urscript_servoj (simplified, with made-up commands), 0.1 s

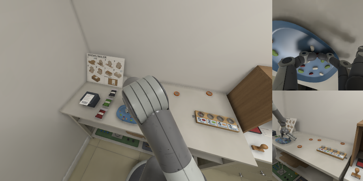R joints -71 40 -22 102 -1 48 74, 407 425 9, 8 -7 -99, 75 -66 10, 2, tips 0 -15 158, 30 125 157, 0 10 160, -30 124 157. Torso joints 694. Base. Camera 10 195 763, 60 33 -73, 48 -88 0
servoj([-1.2329, 0.6957, -0.3784, 1.7889, -0.0101, 0.8291, 1.2835])
rq_move(252)
set_thumb([0.000, -0.015, 0.158])
set_index([0.030, 0.125, 0.157])
set_middle([0.000, 0.010, 0.160])
set_ring([-0.030, 0.124, 0.157])
set_torso([0.694])
set_base([0.000, 0.000, 0.0000])

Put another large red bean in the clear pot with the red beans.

servoj([-1.2380, 0.6825, -0.3846, 1.7891, -0.0208, 0.8450, 1.2823])
rq_move(255)
set_thumb([0.000, -0.014, 0.157])
set_index([0.030, 0.118, 0.162])
set_middle([0.000, 0.006, 0.158])
set_ring([-0.030, 0.118, 0.163])
set_base([0.000, 0.000, 0.0005])
